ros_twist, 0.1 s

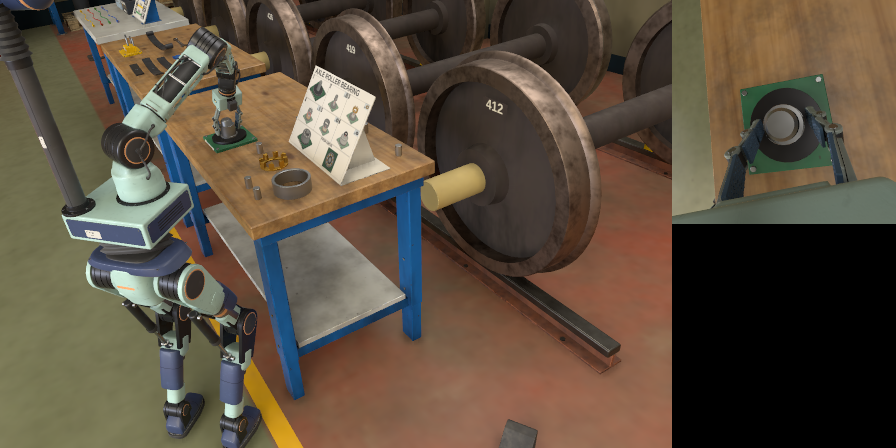R 687 108 907, 26 34 -90, 80 -60 0, 73. Base. Camera -1047 -1024 1730, 77 32 -55, 33 -94 -9

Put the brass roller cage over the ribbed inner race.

twist: {linear: {x: -0.020, y: -0.026, z: 0.084}, angular: {x: 0.00, y: 0.00, z: 0.00}}
gripper: {position: 0.073}
cmd_vel: {linear: {x: 0.000, y: 0.000}, angular: {z: 0.00}}
